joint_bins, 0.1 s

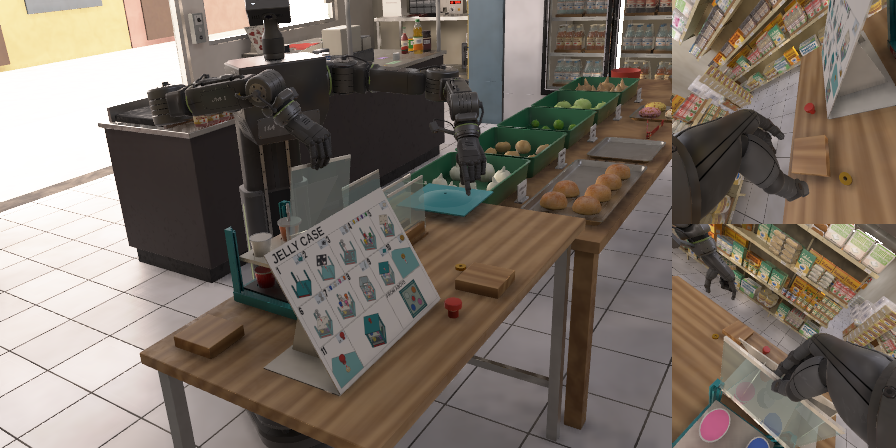R joints 99 36 -88 77 101 -61 11, 621 -102 352, -13 17 -98, 83 56 -1, 0, tips 13 32 105, 18 45 106, 3 44 105, -10 40 103, -24 41 92. L joints 83 48 -84 76 83 -53 3, 654 258 228, 0 0 -100, -91 42 0, 43, tips 13 -1 104, 13 -77 105, 5 -36 62, -9 -34 56, -18 -33 50. Torso joints 776. Base. Camera 1938 -617 763, -86 35 -37, 40 91 -8

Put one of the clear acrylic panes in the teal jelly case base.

127 126 130 123 131 126 121 0 128 128 128 128 128 128 128 128 128 128 128 128 128 128 128 128 128 128 128 128 128 128 137 128 128 128 128 128 128 128 128 128 128 128 128 128 128 128 128 128 128 128
